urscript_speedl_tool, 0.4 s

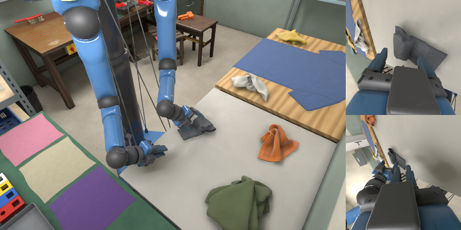R -69 786 547, 66 56 50, -44 83 -34, 17. L 81 827 744, 61 73 30, -66 68 -33, 84. Base. Camera 1047, -2 72 69, 100 3 0

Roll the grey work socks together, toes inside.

speedl(in_tool([0.000, 0.000, 0.000, 0.00, 0.00, 0.00]), a=5) # right
rq_move(209) # right
speedl(in_tool([0.001, -0.018, -0.024, -0.59, -0.02, -0.03]), a=5) # left
rq_move(28) # left
set_base([0.000, 0.000, 0.000])
